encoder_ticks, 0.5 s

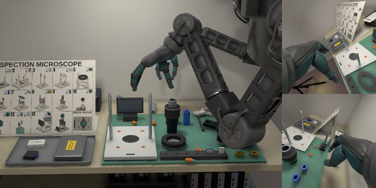R joints -36 19 41 137 55 -75 -1, 315 -401 184, 2 25 -97, 100 -8 0, 19, tips 15 23 124, 15 72 125, 6 43 74, -10 40 66. L joints 17 -8 -51 123 -22 -114 38, 386 -49 269, 0 0 -100, -100 0 0, 96, tips 15 12 123, 21 -106 124, 4 -106 125, -13 -107 122. Torso joints 445. Base. Camera 443 1196 701, -1 -94 -35, -100 2 -1
1633,2261,2511,3610,2676,1190,2035,19,15,23,124,15,72,125,6,43,74,-10,40,66,2237,1962,1471,3452,1793,751,2486,96,15,12,123,21,-106,124,4,-106,125,-13,-107,122,445,0,0,2048

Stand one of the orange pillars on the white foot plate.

1689,2187,2340,3484,2595,1319,2032,8,15,25,124,15,69,125,6,43,75,-10,40,67,2236,1963,1470,3452,1793,751,2486,96,15,12,123,21,-106,124,4,-106,125,-13,-107,122,445,0,0,2048
